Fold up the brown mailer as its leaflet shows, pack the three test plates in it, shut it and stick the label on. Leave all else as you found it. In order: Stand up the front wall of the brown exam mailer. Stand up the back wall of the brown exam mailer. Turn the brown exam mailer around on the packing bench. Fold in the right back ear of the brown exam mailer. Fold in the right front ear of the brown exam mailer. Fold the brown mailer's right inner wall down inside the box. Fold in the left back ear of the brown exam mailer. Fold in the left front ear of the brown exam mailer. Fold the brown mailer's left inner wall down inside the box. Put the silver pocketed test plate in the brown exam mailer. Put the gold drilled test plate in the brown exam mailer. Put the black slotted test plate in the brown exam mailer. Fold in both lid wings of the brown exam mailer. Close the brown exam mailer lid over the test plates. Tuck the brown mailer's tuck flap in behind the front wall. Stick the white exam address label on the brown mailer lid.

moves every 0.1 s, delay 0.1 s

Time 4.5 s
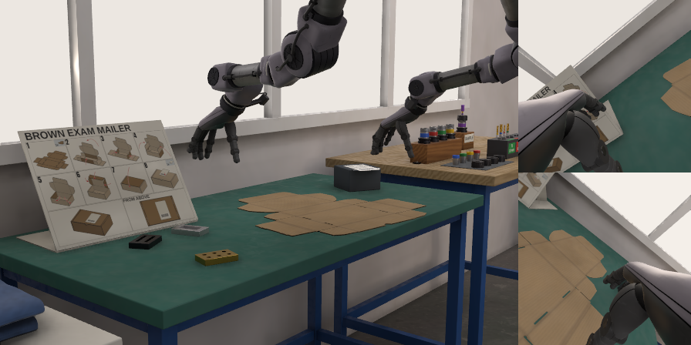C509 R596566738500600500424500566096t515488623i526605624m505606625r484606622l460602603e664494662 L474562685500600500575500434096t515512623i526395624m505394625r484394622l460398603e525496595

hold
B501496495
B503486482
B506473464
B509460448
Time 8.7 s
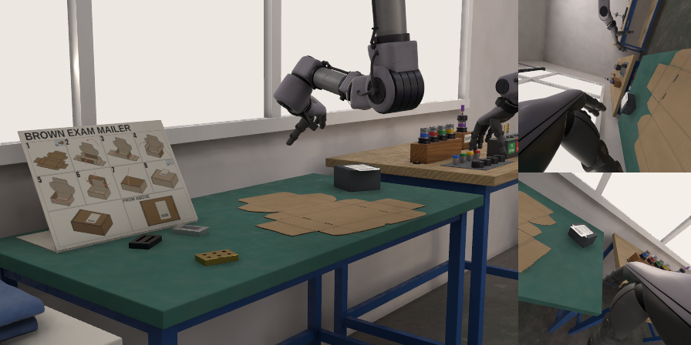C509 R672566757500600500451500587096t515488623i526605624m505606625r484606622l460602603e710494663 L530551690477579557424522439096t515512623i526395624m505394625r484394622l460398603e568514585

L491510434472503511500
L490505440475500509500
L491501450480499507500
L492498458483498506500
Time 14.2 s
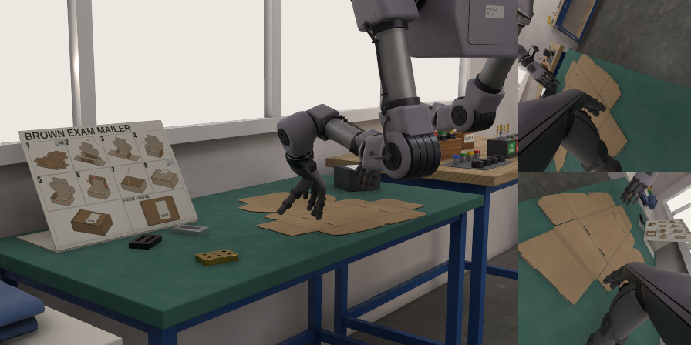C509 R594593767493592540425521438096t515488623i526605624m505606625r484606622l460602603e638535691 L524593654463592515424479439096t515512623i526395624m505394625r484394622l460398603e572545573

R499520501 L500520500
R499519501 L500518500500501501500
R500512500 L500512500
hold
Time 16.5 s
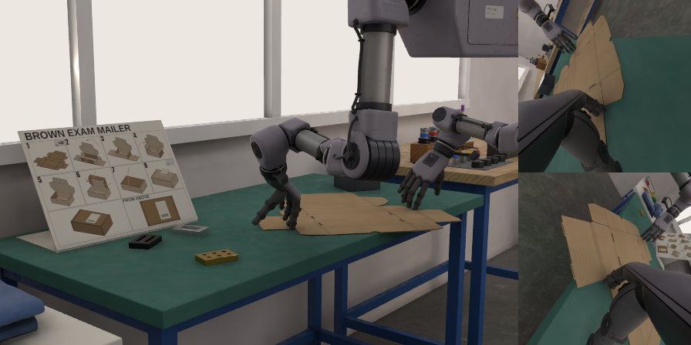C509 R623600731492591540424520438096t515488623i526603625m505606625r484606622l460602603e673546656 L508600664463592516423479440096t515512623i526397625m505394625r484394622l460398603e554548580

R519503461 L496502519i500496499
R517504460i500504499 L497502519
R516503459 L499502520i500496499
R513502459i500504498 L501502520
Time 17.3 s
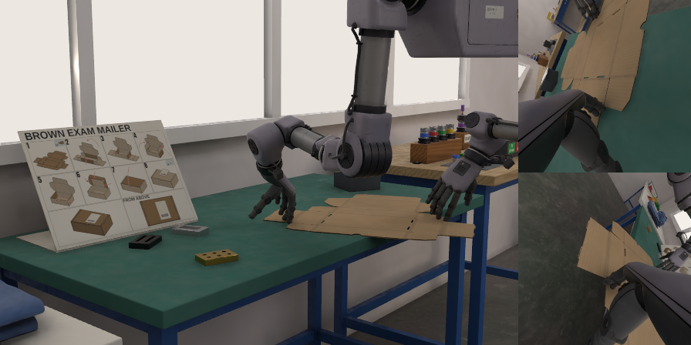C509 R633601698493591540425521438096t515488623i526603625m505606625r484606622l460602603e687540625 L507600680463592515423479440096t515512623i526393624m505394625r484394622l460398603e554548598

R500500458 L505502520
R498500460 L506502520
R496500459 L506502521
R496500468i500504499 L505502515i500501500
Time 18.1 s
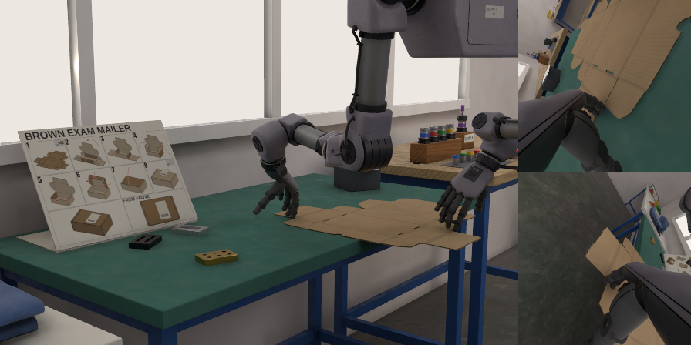C509 R633599676493591540425521438096t515488623i526606624m505606625r484606622l460602603e678532601 L509599691463592515423479440096t515512623i526393624m505394625r484394622l460398603e556547609

R501483500 L499482501
R501486500i500499500 L500486501
L500494500
R500499500
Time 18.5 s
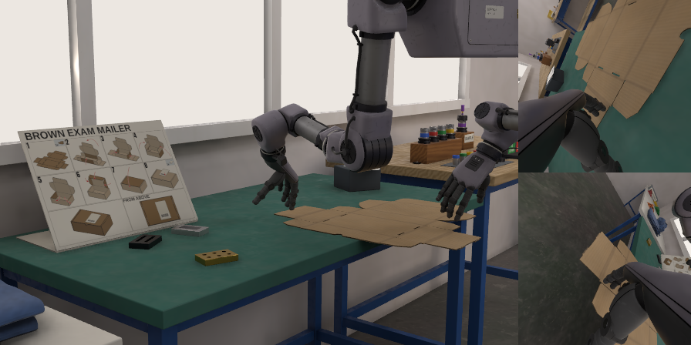C509 R633593676493592540425521438096t515488623i526605624m505606625r484606622l460602603e679531601 L509593691462591515423478440096t515512623i526394624m505394625r484394622l460398603e556547610

hold
L500500500
hold
B499500501
B495494509
B486484524
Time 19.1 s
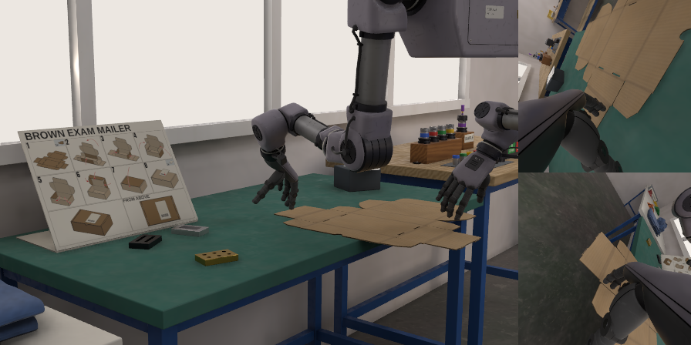C509 R633593676493592540425521437096t515488623i526605624m505606625r484606622l460602603e680531601 L509593690462591515424478439096t515512623i526394624m505394625r484394622l460398603e557547609

B477471541
B469461554
B465454562
B463451567
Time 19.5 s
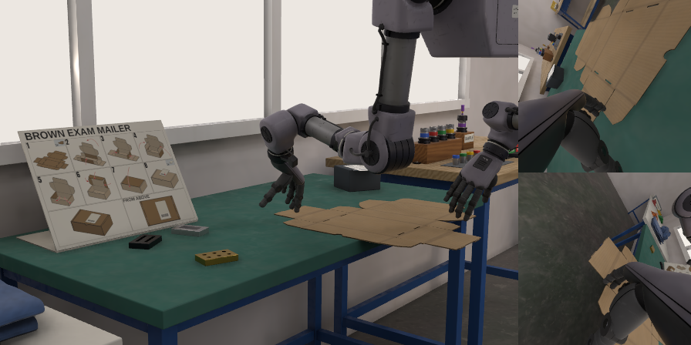C509 R640593676488592538433521429096t515488623i526605624m505606625r484606622l460602603e698532608 L516593675461591510431479430096t515512623i526394624m505394625r484394622l460398603e576547599

B464453566
B468458559
B473466547
B482478531
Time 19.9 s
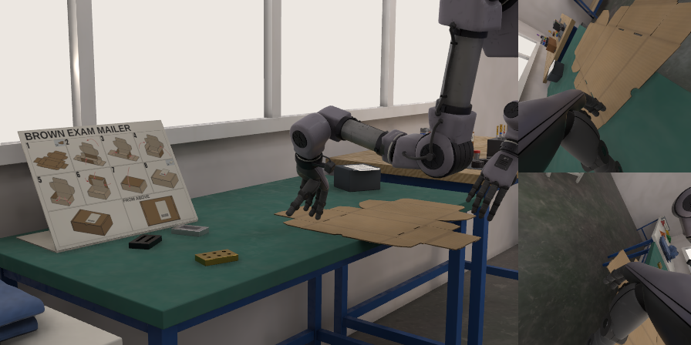C509 R652593678481592536447521418096t515488623i526605624m505606625r484606622l460602603e720531621 L530593654460591503445479419096t515512623i526394624m505394625r484394622l460398603e601547590

B493491514
hold
hold
hold
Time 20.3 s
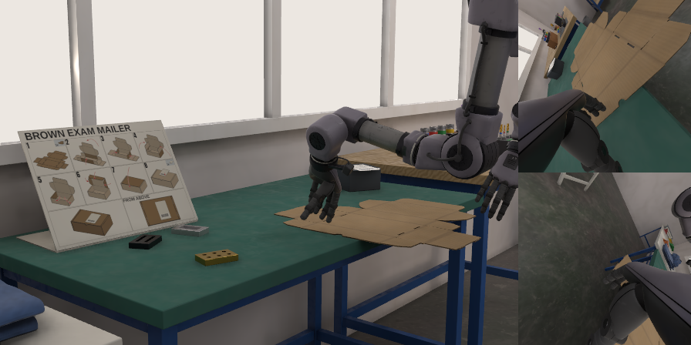C509 R654593679480592535450521416096t515488623i526605624m505606625r484606622l460602603e723531623 L532593650459591502449478417096t515512623i526394624m505394625r484394622l460398603e605547590

hold
hold
hold
hold
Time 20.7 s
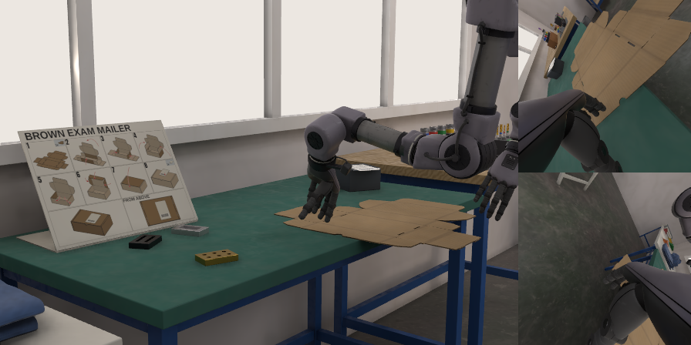C509 R654593678480592535450521416096t515488623i526605624m505606625r484606622l460602603e723531623 L532593650459591501448478417096t515512623i526394624m505394625r484394622l460398603e605547590

hold
Lt504498501i500498499
Lt530479502i501489495m500493499r500498499
Lt555449491i502479489m500482496r499488496l499496498
Lt553423471i504469478m500469489r498480491l498490493
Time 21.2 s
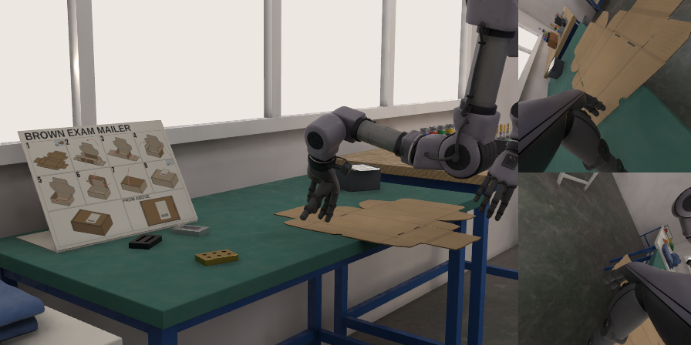C509 R654593678480592535450521416096t515488623i526605624m505606625r484606622l460602603e723531623 L532593650459591501448478417096t535501625i527387621m505389625r484392621l460398603e605547590

Lt519413455i503478482m500469485r497468480l496484486
Lt485432460i502487488m500478486l496484485
Lm500488490l497488487
Li501496495m500493493r499495494l499494493
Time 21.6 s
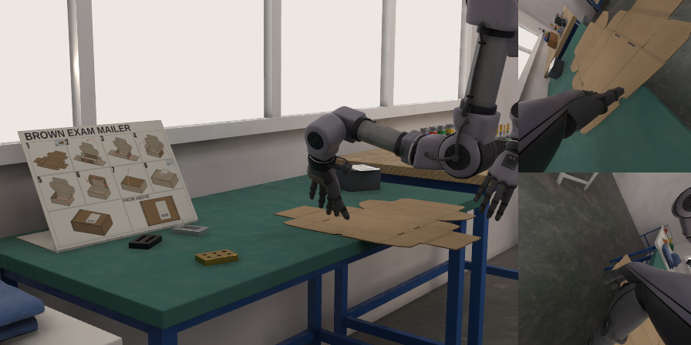C509 R654593678480592535450521416096t515488623i526605624m505606625r484606622l460602603e723531623 L533593650459591501448478417031t567403577i530361603m505354609r480359602l457382591e605547590

Lt493496499i500500499m500495495
Rt504502501
Rt530521502i501511495m500507499r500502499 Li501496495m500498498
Rt555551491i503525486m500518496r499512496l499504498 Lt501500500
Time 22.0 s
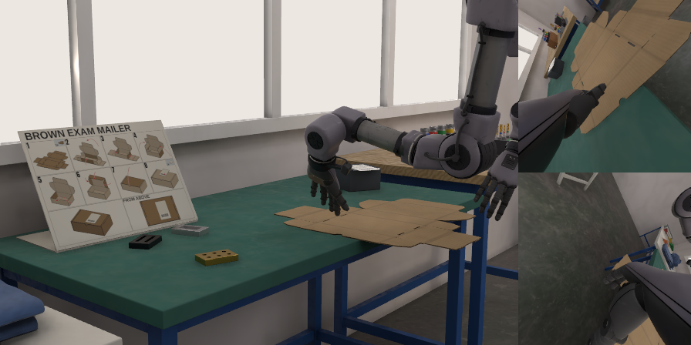C509 R654593678480592535450521416096t518489624i526606624m505607625r484606622l460602603e723531623 L533593650459591501448478417026t556396574i530363604m505348603r480356598l456380588e605547590

Rt553577471i504531479m500534487r498520491l498510493
Rt519587455i503525479m500532484r497532480l496516486 Lt499500500
Rt485568460m500524483l496516485 Lt497499500
Rm500512490l497512487 Lt496499500
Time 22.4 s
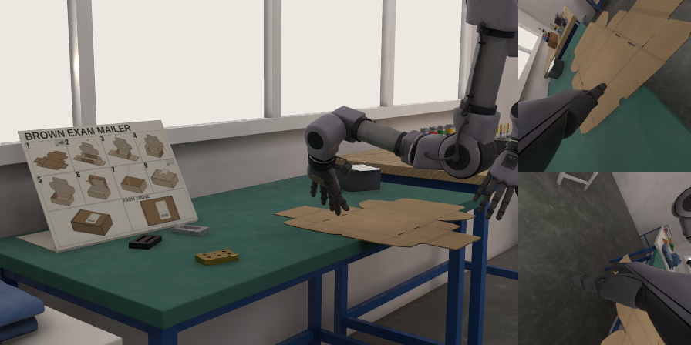C509 R654593678480592535450521416047t578580588i530639601m505644611r481635607l458614594e723531623 L532593650459591501448478417028t557397574i530360601m505347602r480356598l456380589e605547590

Rt485513494i500502497m500506494r499505494l499506493 Lt499499500
Rt493504499i500501499m500503497
R489502504497501500500 L503503489502497496500
R466505513491503499500r500501499 L510509465507492487500
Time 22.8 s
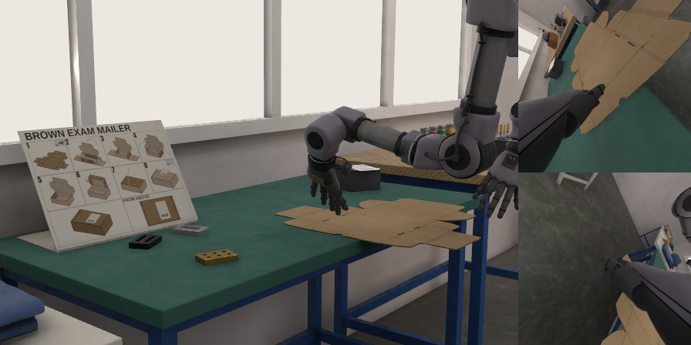C509 R654593678480592535450521416029t557603575i530643597m505653602r480644598l456620588e722533624 L533593650460592502449479417028t555396574i530360601m505347602r480356598l456380589e605547588

R445508520486505498500 L515515444511488480500
R437509522485506498500 L516516436513486477500
R439510523485505498500t501500500 L520517437514486476500
R440510525484505498500 L525519439516485476500
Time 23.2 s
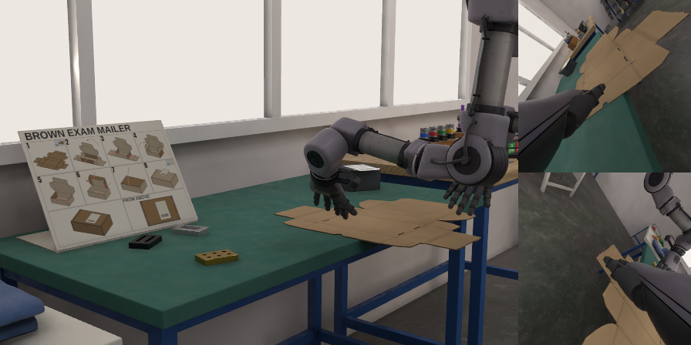C509 R632597686484597518445507417029t556604575i530643597m505653602r480645597l456620589e698546641 L540599628485598511462504408028t555396574i530360601m505347602r480356598l456380588e600545550

R441509524484505498500t499500500 L531523449519485479500
R441509524485506498500t497501500 L542530466524483486500
R443512521486506499500 L552536481527481492500
R450516513489505499500t499501500 L556538490527481495500
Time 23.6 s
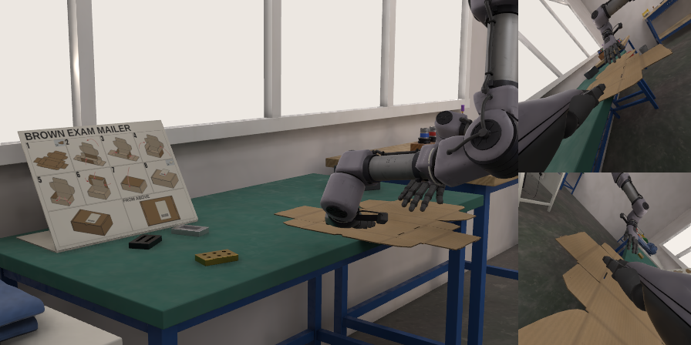C509 R607601695488599497439490422029t555604575i530643597m505653602r480645597l456620589e676548661 L555609612503592539488539409028t555396574i530360601m505347602r480356598l456380588e605534526

R459517504492503499500t501500500 L547532493523483497500
R477511499496501500500 L525517496513490499500
Rt501500500 L508506499505496500500
R500501500t502499500
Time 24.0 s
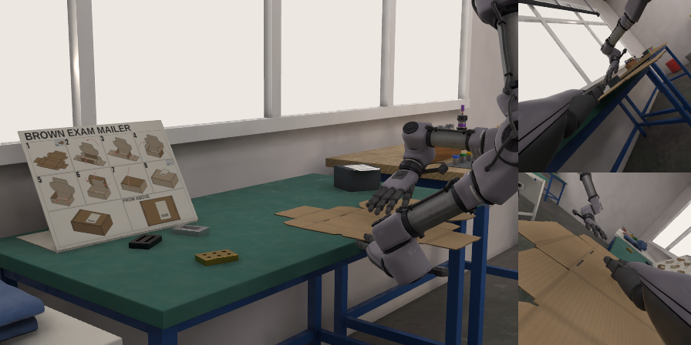C509 R593607696489598486436483425029t555604574i530643597m505653602r480645597l456620589e665546667 L571619610495579561506561421028t555396574i530360601m505347602r480356598l456380588e612535528

Rt499500500
R500502500 L500506502
R500508500t499500500 L500524508
R500513501 L500536515
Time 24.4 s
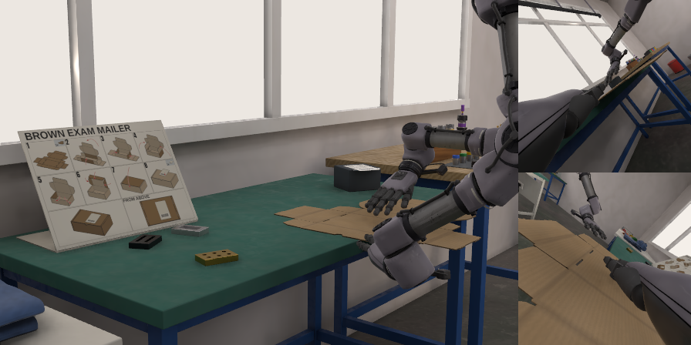C509 R593608696489598487436483425029t555604574i530643597m505653602r480645597l456620588e665546667 L570621611495579561506561421028t555396574i530360601m505347602r480356598l456380588e611538532

R500515501t501500500 L501527521
R499516500 L502514521
R499516498 L502506519
R500514499 L501499517
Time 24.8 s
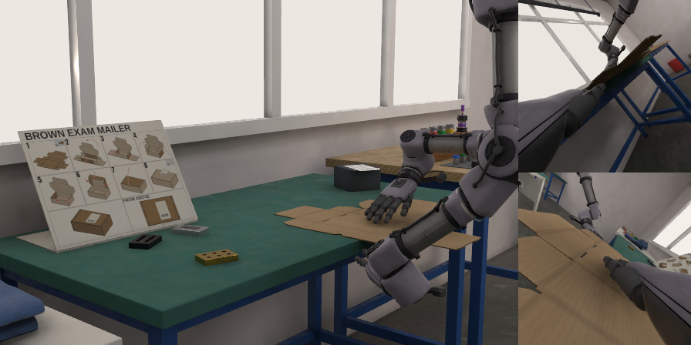C509 R593614696489598487436483425030t556604574i530643597m505655600r480645597l456620588e664545669 L571631619495579562506562422028t555396574i530360601m505347602r480356598l456380588e610543544

R501510500t501500500 L499485510
Rm500496505 L498474502499503500500
Rt499500500r500497504 L495470500497508500500m500500501
Ri500497504r500496504 L491469506496512500500m500498498
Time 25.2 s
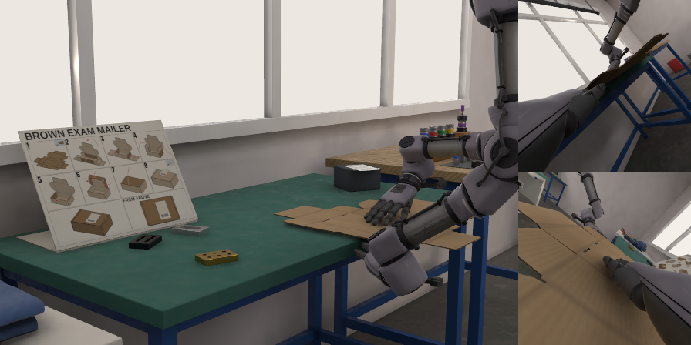C509 R593616696486598485436480425033t557604574i531646594m505658597r480647594l456620588e664545670 L571625623497580560504560420026t555396574i530360601m505349605r480356598l456380588e613542539

Ri500496505m500494507r501496505 L487470513495515500500
Rr501495506 L485473518495517501500i501496495m500495494
Ri499495506m500493509r501496505 L484477523496518501500i501494493m500495495
Ri499494507m500490512r501494507 L485480526497519501500i501493491m500494494
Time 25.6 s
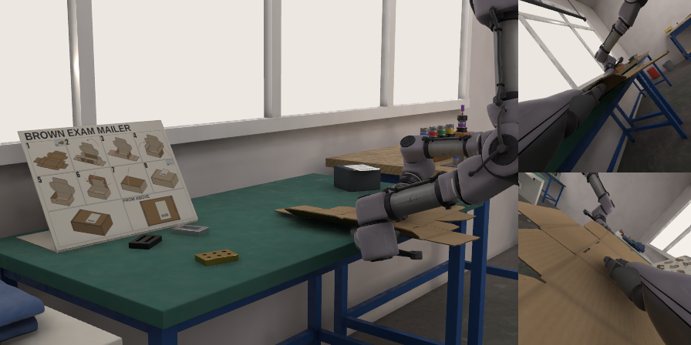C509 R592615696485598484437478426033t555604574i531646593m505658596r480647594l456620588e664545671 L566614627509584553485554417024t555396574i530363604m505352607r480356598l456380588e607543542

Ri499494508m500489513 L487484530497518500500i501493490m500494493
Ri499493508m500490511r501494508 L488488532498517500500i501493490
Ri499495505m500490511r501495506 L490493533498516500500i501495492m500492491
Ri499494506 L492496534498516501500i500500499m500492490
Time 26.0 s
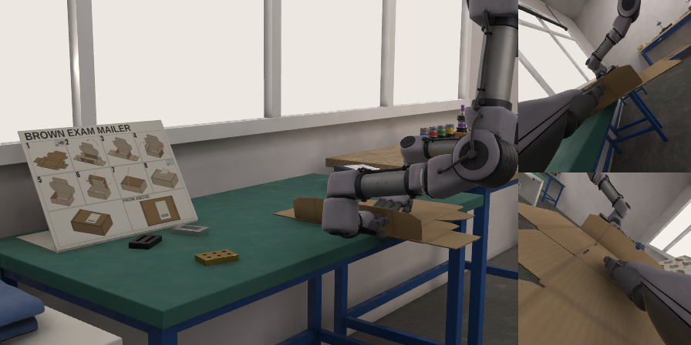C509 R592615696485598484436478426030t555604574i530643597m505655600r480645598l456620588e664545670 L561609638521586546464550422027t555396574i530358598m505350606r480356598l456380588e597546558

Ri499495505m500491510r501493506 L496498534498514501500m500493491
Rr501495505 L500499533498513501500i500501500m500494493
Ri499496504m500491510r500497503 L505499532498511501500i500497496m500496494
L510499531498509501500
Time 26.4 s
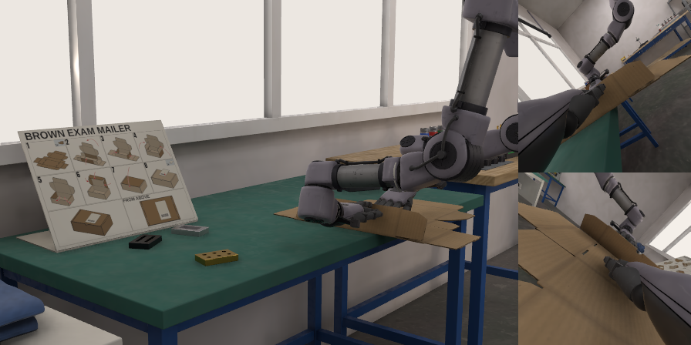C509 R592615696485597484437478426029t555604574i530642598m505654601r480643599l456620588e664545670 L559608651528588539448548429030t555396574i530361602m505341595r480356598l456380588e591546577

Rm500491509 L516505527m500502503
R504504500r500497503 L517510522499502500500i500496495m500502503
R508495503m500490509 L512508511i500497496m500502503
R516486510r500498502 L506505504i500503502
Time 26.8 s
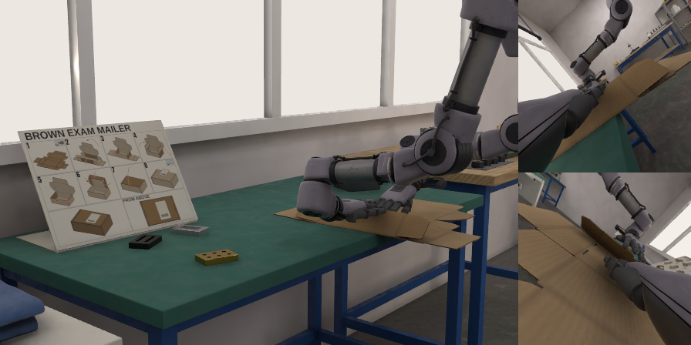C509 R592615696485598484437478426028t555604574i530642598m505653602r480643599l456621588e665546670 L564610661531588537444548432032t555396574i530355595m505343598r480356598l456380588e592546586

R530481522r500501500 Li500503502
R543481529501502498500i500503497m500495505r500503497 L503504501i500503502
R554487526500507499500i501504496m500504497 L506507504i500501499
R561493518500511500500m500507494 L508510506i500503502
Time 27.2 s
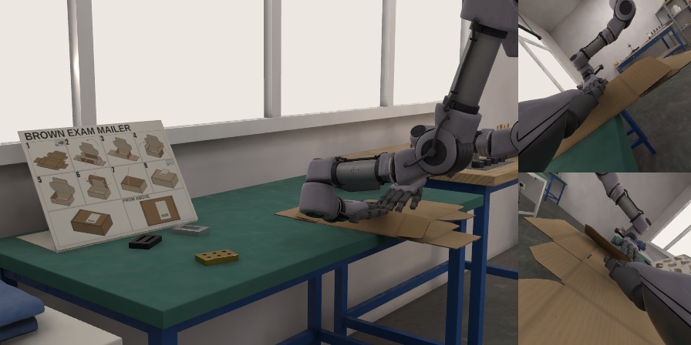C509 R606607706487598487434482427023t555604574i530641600m505644611r480643600l456621587e681547675 L565610662531588537444548432031t555396574i530356596m505344600r480356598l456380588e592546587

R562497513499513500500m500508492r500499500 L509512507i500501499
R563497513499514501500i500501499r500503496 L508514506i500503501m500502502
R564497513499514501500l500501499 L507517504i500503501m500502502
R564498510499514502500m500501499l500500499 L506519502i500503501m500503503l500499498
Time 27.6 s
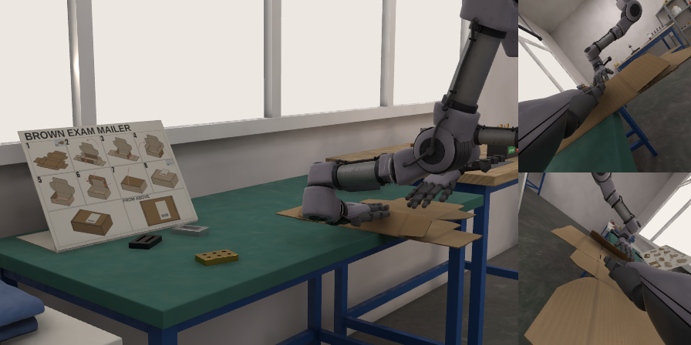C509 R631606712484598489422481441029t555604574i530643597m505653603r480640603l456621587e713541679 L567613665531587538445550433033t555396574i531353592m505343597r480355597l456378586e592545590

R561502503498515503500 L505521500i499505504m500504505
R562506495498517504500l500501498 L505521499i499504505m500508509l501503503
R561511486498519506500 L505519498i499505508m500509511r500502503l501504504
R559514480498520507500 Li499506510m500511513r500502503l501504504
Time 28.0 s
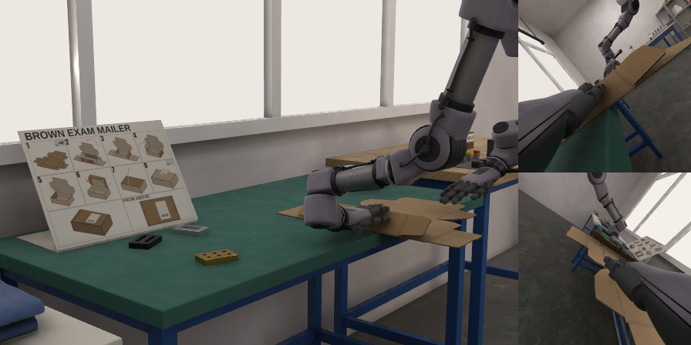C509 R656607713478597491411476461029t555604574i530643597m505653602r480641602l456621586e741523683 L567615666531585542445552435035t555396574i531351586m505341593r480353594l455375582e590544591

R560516476497521508500 Li499510513m500511514r500503504l501505504
R553514480498518506500 Li499510513m500512514r501504506
R532508489499511503500 Li499510513m500512515r501505506l501504503
R509502496 Li499510513l501504503
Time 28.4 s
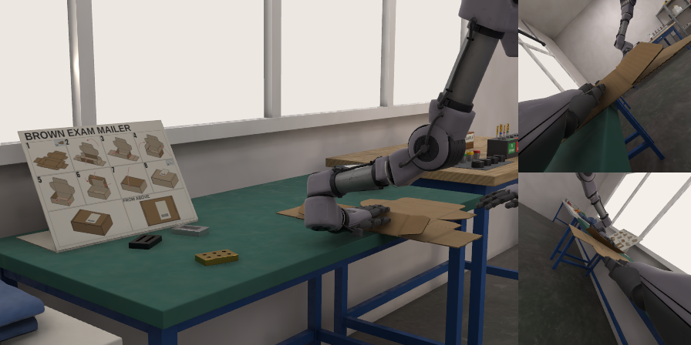C509 R678613705467594496407467487029t555604574i530643597m505653602r480642602l456622585e753511682 L567616666532585543445553435034t555396574i531351588m505342595r479352593l455376581e589544591

Li498512515m500513515l501504504
Lm500514516r501506507
Li498512515m500515517r501506507l501504505
Li498513515r501506507l501504506
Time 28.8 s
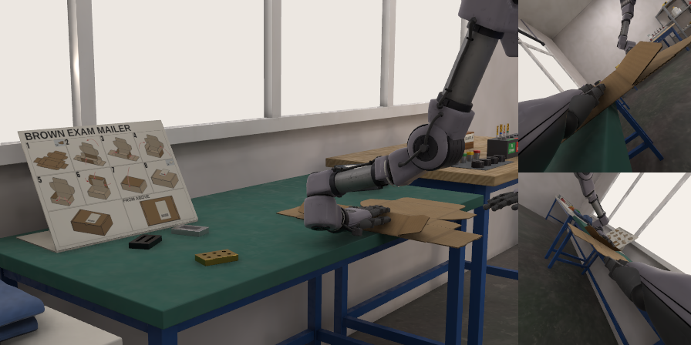C509 R678613704466594496407466488029t555604574i530643597m505653602r480642602l456622585e752511682 L567615666532585542445553435034t555396574i531352589m505343596r480354596l455377581e589544592

R501499498 Li498513515m500515516l501504506
Li498513515m500514515
R501500498 Li498514516m500514515l501504505
Li498514516m500514515l501504505
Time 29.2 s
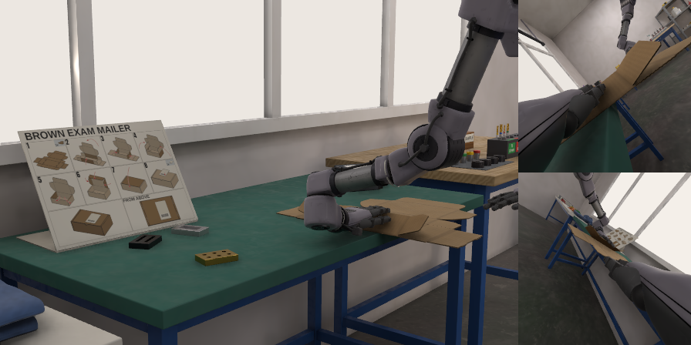C509 R678613704466594496407466488029t555604574i530643597m505653602r480642602l456622585e753510682 L568615667532585542445553436032t555396574i531353591m505344599r480356598l456377583e590544592

Lm500514515l501505506
Li498515517m500515516
Li498514516m500516516l501505506
Li498515517l501505506
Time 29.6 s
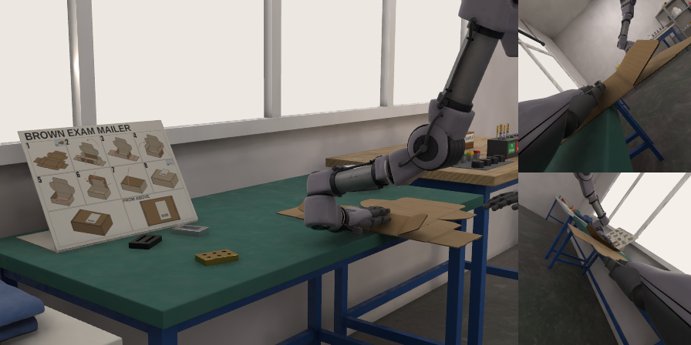C509 R678613704466594496407466488029t555604574i530643597m505653602r480642602l456622585e753511682 L568615667532585542445553436032t555396574i531353592m505345600r480357599l456378585e590544592

Li498515516r500502502
Li498516517m500515515l501504504
Lr500501501
Li498517518r500499500l501503503
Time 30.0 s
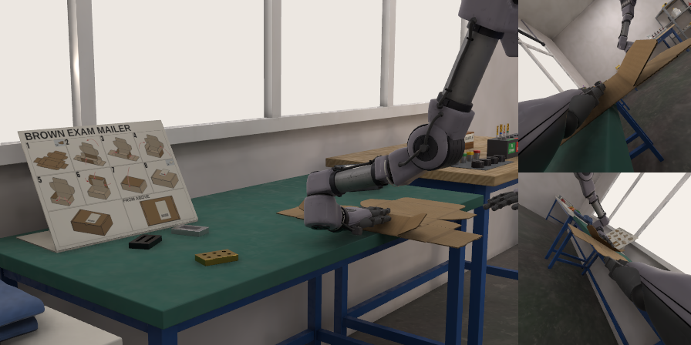C509 R678613704466594496407466488029t555604574i530643597m505653602r480642602l456622585e753511682 L568615667533585542445553436031t555396574i531354593m505347603r480358601l456379587e589544592

Li498518518m500513513r500499499
R501500498 Li498519518m500513512r500501500
Li498519517m500514513r500502502l501502503
Li498519517m500514513r500498498l500502502
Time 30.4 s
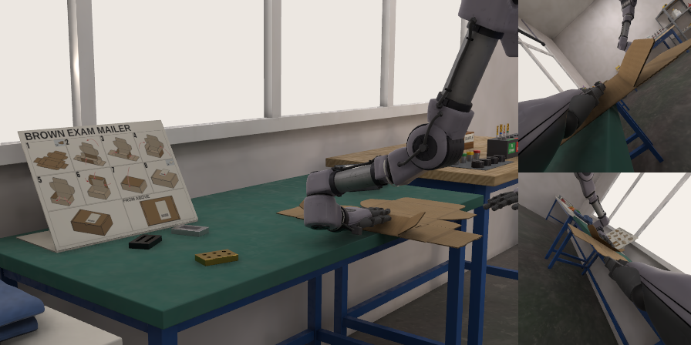C509 R678613704466594496407466488029t555604574i530643597m505653602r480642602l456622585e753510682 L568615667533585542445553436030t555396574i531355595m505348604r480358601l456380587e589544592

Li498518516m500512511r500497497l500501502
Li498517515m500512511
R500501498500501500500 Lm500512511l500501502
R502516498500506504500
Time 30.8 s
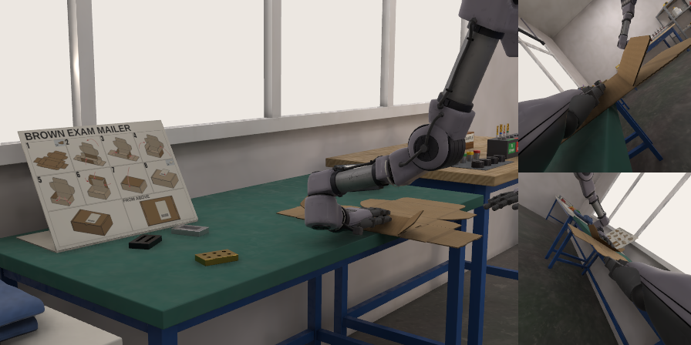C509 R678613704466594496407466488029t555604574i530643597m505653602r480642602l456622585e753510682 L568616667532585541445552435029t555396574i530356595m505348603r480356598l456378586e590544592

R504538497500512510500 Li498518516m500511511l501502503
R499547496499515513500 L500515492
R487538499500513511500 Li498518516l500501501
R476524504500508507500 Lm500510510
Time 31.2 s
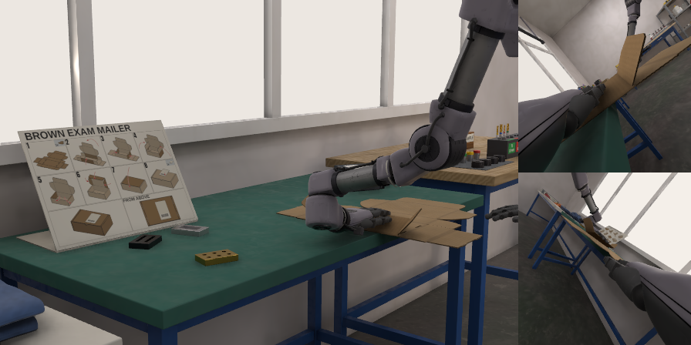C509 R678627704454589502412453503029t555604574i530643597m505653602r480642601l456622585e741527673 L568616667532585541445552434029t555396574i530356596m505347603r480355598l456378586e590544592

R471512508 Li498519517l500501501
R469505509
R469502509 Ll500501501
R473496507500501500500 Ll500501500
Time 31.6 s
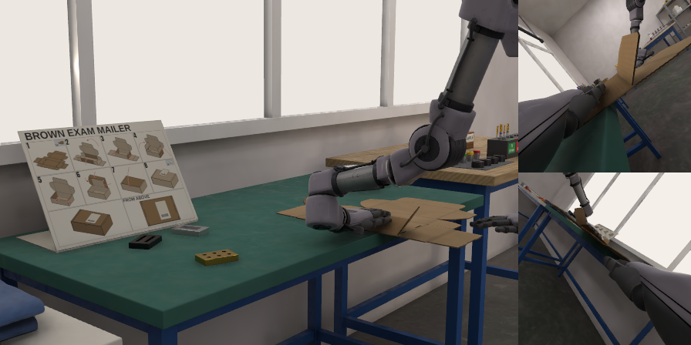C509 R665631708450586504414450507029t555604574i530643597m505653602r480642601l456622585e732533673 L568616667532586540445551434029t555396574i530356596m505347603r480355598l456377585e590544592

R483480505 Li498520517l500502501
R494465501500500500500 Li497520517m500509509l501503502
R495459500500498501500 Li498519517l501502502
R488461498500497502500 Lm500507508l500501501
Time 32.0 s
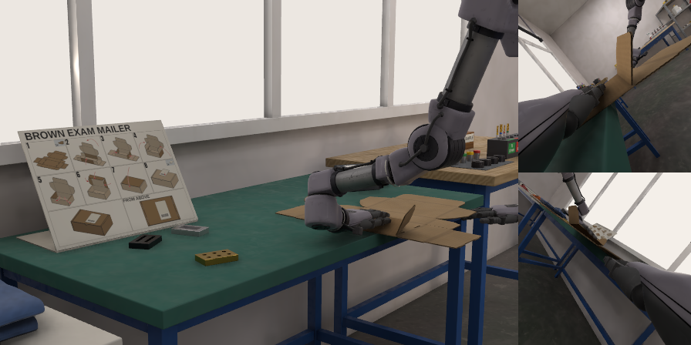C509 R659621711450587504414450507029t555604574i530643597m505653602r480642601l456622585e740527674 L568617667532586539445551434027t555396574i530358598m505349604r480355598l456378585e590544593

R479462497500495503500 Lm500506507
R475466496500492503500
R469470496500489503500r500499500 Li498517515m500507507
R465474495500488502500r500503496 Li498516514
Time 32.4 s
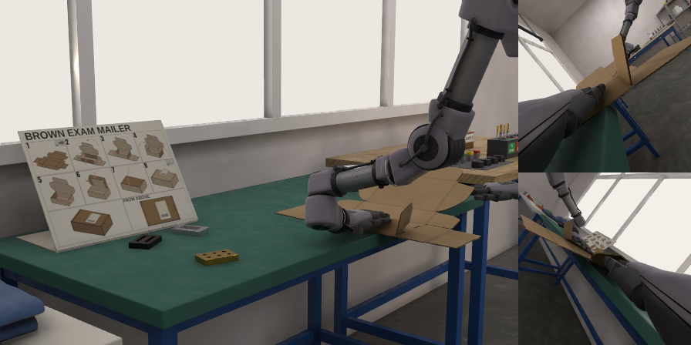C509 R650606710447585500415447499028t555604574i530642599m505653602r480642601l456622585e743523677 L568617667532586539445551433028t555396574i530359599m505348604r480355598l456379585e590544593

R462478493499487502500i500502497 Li498515514m500506506
R461483492499486501500i500503496 Li498515514m500506506l500500501
R459488491500485500500 Li498515514
R457493490501485498500i500503496 Li498515514m500506505l500501502
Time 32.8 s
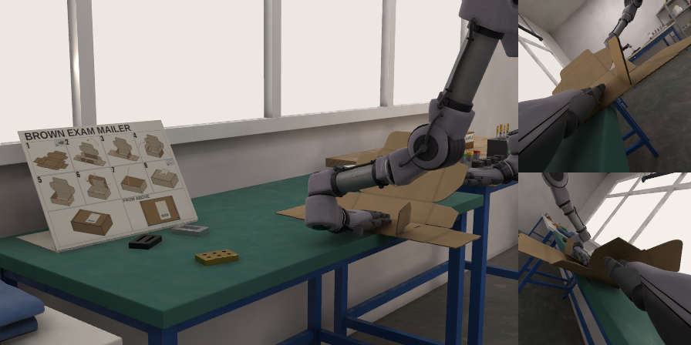C509 R635597708447584489418446483029t555604574i530642598m505653602r480642602l456622585e733531676 L568617667532586539445550433028t555396574i530357598m505349605r480355598l456378585e590544593

R456497490501484497500i500503497 Ll501502503
R457502491501484496500 Li498515514m500504504
R456508492502483495500 Li498515514m500504503
R457511494503481493500i500499501 Lm500503503
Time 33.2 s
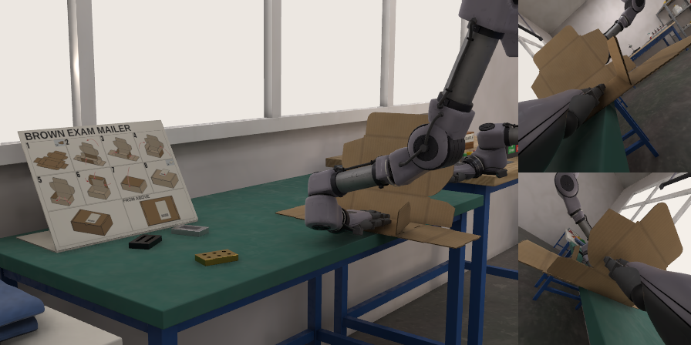C509 R617596704454586479422449463030t555604574i531646594m505653602r480642601l456622585e710543674 L568617667532587539445550433028t555396574i530357598m505350605r480355598l456378586e590544593

R459514497506480490500i500498502 Li498515513
R465515499508482488500i500498502 Ll501502502
R478513498507488490500 Lm500502502l500501501
R490510498506493492500m500498502r500499500 Lm500502502l501502502
